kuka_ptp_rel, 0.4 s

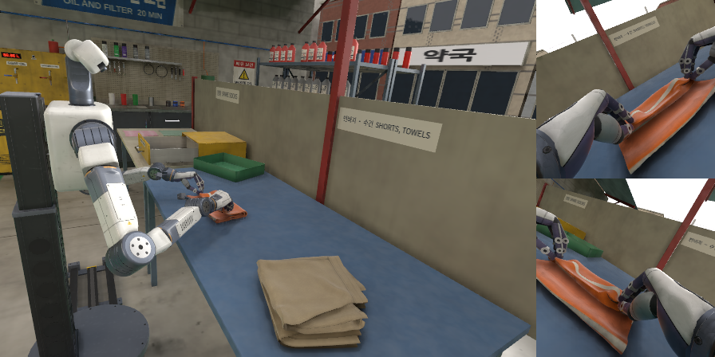R joints 8 45 -33 117 -154 19 -154, 524 -115 50, 45 47 -76, 70 34 63, 0, tips 15 41 124, 20 54 126, 4 53 125, -13 51 122, -29 53 110. L joints -6 26 -19 124 -163 31 -163, 502 107 48, 52 -39 -76, -75 22 -62, 0, tips 15 -39 124, 22 -53 126, 4 -51 125, -13 -51 122, -29 -53 110. Torso joints 661. Base. Camera 40 -1234 580, 51 81 -30, 86 -51 8

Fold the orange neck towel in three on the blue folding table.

R: PTP_REL {A1 3.47, A2 0.89, A3 -0.71, A4 2.79, A5 2.06, A6 9.33, A7 1.80}
R: GRIP(48.5)
R: SET_thumb({thumb_x -1.1, thumb_y -36.7, thumb_z 5.6})
R: SET_index({index_x 0.5, index_y 27.1, index_z 0.8})
R: SET_middle({middle_x 0.5, middle_y 19.1, middle_z 1.5})
R: SET_ring({ring_x 0.9, ring_y 17.5, ring_z -1.2})
R: SET_little({little_x 1.6, little_y 18.7, little_z -1.5})
L: PTP_REL {A1 3.07, A2 -0.58, A3 0.13, A4 2.92, A5 0.43, A6 11.33, A7 1.48}
L: GRIP(48.1)
L: SET_thumb({thumb_x -2.1, thumb_y 35.6, thumb_z 5.3})
L: SET_index({index_x -0.4, index_y -29.2, index_z 1.2})
L: SET_middle({middle_x -0.3, middle_y -23.6, middle_z 1.7})
L: SET_ring({ring_x 0.4, ring_y -20.8, ring_z -0.4})
L: SET_little({little_x 2.6, little_y -17.3, little_z -1.3})
